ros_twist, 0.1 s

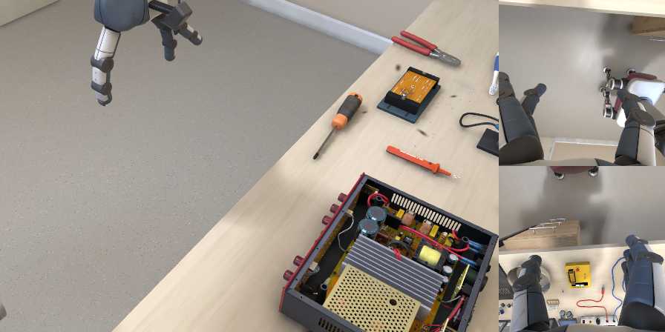R 509 25 151, 0 0 -100, 0 100 0, 126, tips 0 -75 145, 23 74 147, 0 74 147, -23 74 147. L 413 495 214, 1 2 -100, -1 -100 -2, 113, tips 0 67 146, 23 -103 129, 0 -64 147, -23 -102 129. Camera 868 85 630, -37 60 -71, 82 57 5

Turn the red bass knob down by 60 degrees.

right_twist: {linear: {x: 0.000, y: 0.000, z: 0.000}, angular: {x: 0.00, y: 0.00, z: 0.00}}
right_gripper: {position: 0.126}
right_thumb: {thumb_x: 0.000, thumb_y: 0.000, thumb_z: 0.000}
right_index: {index_x: 0.000, index_y: 0.000, index_z: 0.000}
right_middle: {middle_x: 0.000, middle_y: 0.000, middle_z: 0.000}
right_ring: {ring_x: 0.000, ring_y: 0.000, ring_z: 0.000}
left_twist: {linear: {x: 0.069, y: 0.028, z: -0.033}, angular: {x: 0.30, y: -0.11, z: -0.11}}
left_gripper: {position: 0.097}
left_thumb: {thumb_x: 0.000, thumb_y: -0.026, thumb_z: 0.001}
left_index: {index_x: 0.000, index_y: 0.000, index_z: 0.000}
left_middle: {middle_x: 0.000, middle_y: 0.044, middle_z: 0.000}
left_ring: {ring_x: 0.000, ring_y: 0.000, ring_z: 0.000}
